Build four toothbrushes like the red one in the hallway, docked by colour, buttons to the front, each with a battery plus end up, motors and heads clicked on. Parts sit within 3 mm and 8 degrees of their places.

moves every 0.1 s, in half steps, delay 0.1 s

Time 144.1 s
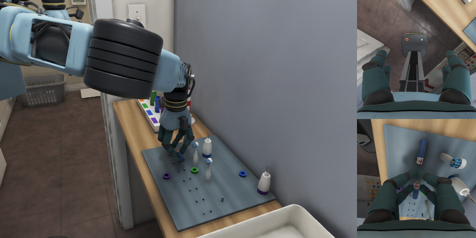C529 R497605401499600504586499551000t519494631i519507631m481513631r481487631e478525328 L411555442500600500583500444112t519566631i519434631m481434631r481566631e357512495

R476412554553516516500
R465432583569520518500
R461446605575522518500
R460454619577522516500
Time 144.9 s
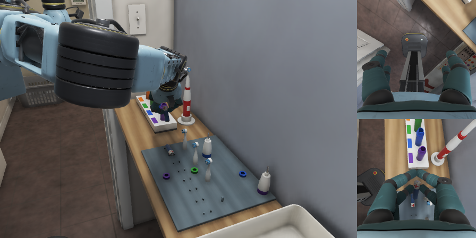C529 R487587433492571570595485526000t519494631i519507630m481513631r481487631e474525323 L411555442500600500583500444112t519566631i519434631m481434631r481566631e357511495

R471472612572518508500t500502499
R472476600566516505500
R477482588560518505500
R479486585558520503500
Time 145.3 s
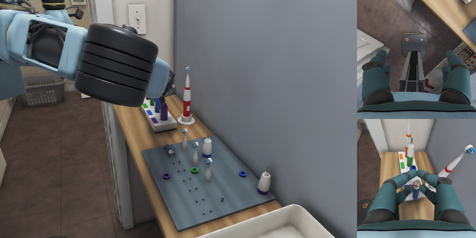C529 R483582450497541591598483511000t519494631i519507631m481513631r481487631e479528330 L411555442500600500583500444112t519566631i519434631m481434631r481566631e357511495

R479490589558522503500
R477496588558522501500
R477504584556522501500
R481522567542520501500
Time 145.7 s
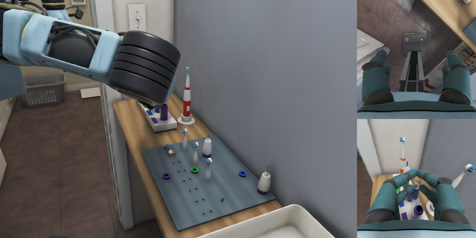C529 R481581464507512599598483495000t519494631i519507631m481513631r481487631e487534345 L411555442500600500583500444112t519566631i519434631m481434631r481566631e357511495

R484536545526516502500
R488532523
R491520509
hold
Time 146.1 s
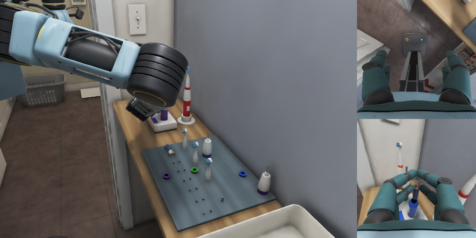C529 R479585470514501599598486487000t519494631i519507631m481513631r481487631e489540355 L411555442500600500583500444112t519566631i519434631m481434631r481566631e357511495

hold
hold
hold
R498504498502500502500
R498510496504500504500
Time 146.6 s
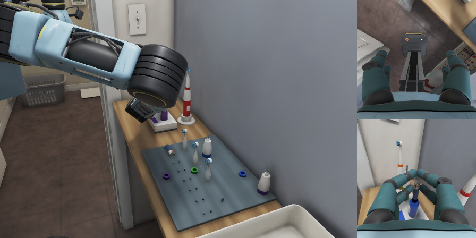C529 R479585470514500599598486486000t519494631i519507631m481513631r481487631e489540356 L411555442500600500583500444112t519566631i519434631m481434631r481566631e357511495

R498514496
R498514498
R498512500502500500500
R498510500
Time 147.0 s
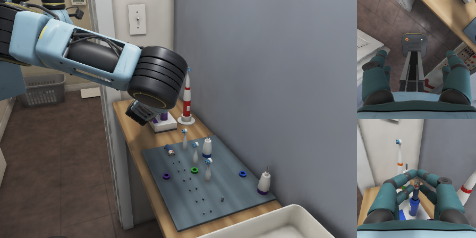C529 R479588469514499599598488486000t519494631i519507631m481513631r481487631e489541357 L411555442500600500583500444112t519566631i519434631m481434631r481566631e357511495

hold
hold
hold
hold
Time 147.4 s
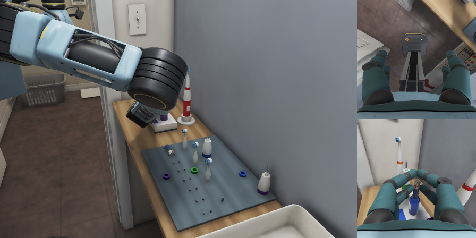C529 R480589469514499599598488486000t519494631i519507631m481513631r481487631e489542357 L411555442500600500583500444112t519566631i519434631m481434631r481566631e357511495

R496510500
R496520500
R498526500
R498524500
R498516500
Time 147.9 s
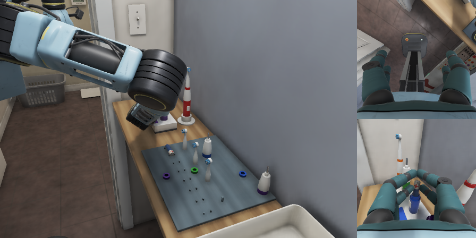C529 R479592469514499599598488486000t519494631i519507631m481513631r481487631e489544359 L411555442500600500583500444112t519566631i519434631m481434631r481566631e357511495

hold
hold
hold
hold
